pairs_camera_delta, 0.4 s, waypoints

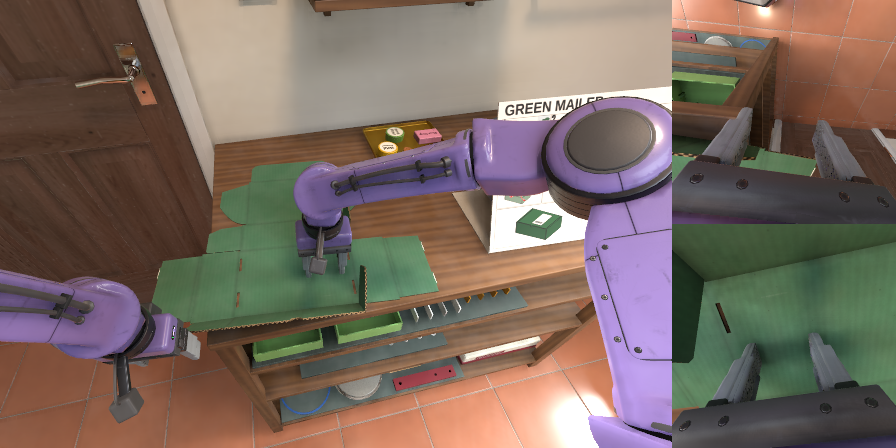R -23 86 657, 0 66 75, -99 9 -9, 55. L -272 210 533, -2 53 85, -99 10 -9, 70. Base. Head -7 48. Camera 560, 0 -67 -74

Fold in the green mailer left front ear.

R: position x=+1 y=+10 z=+11 rotation rx=-0.3 ry=+0.1 rz=-0.1 grip=+1 | L: position x=-5 y=-23 z=+22 rotation rx=-0.2 ry=+0.1 rz=+0.0 | base forward=+0 left=+0 turn_left=+0.0
